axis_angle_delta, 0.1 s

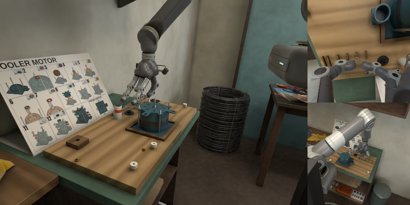R 605 -206 84, 0 1 -100, 30 96 1, 13, tips 0 -19 158, 30 125 157, 0 17 160, -30 124 158. Camera 305 635 379, 28 -90 -34, -95 -32 6

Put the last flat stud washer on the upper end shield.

position: 0.8 -0.7 -1.4; rotation: -0.09 -0.05 0.99 6.4; gripper: 1.3; thumb: 0.0 0.0 0.0; index: 0.0 0.0 0.0; middle: 0.0 0.0 0.0; ring: 0.0 0.1 0.0
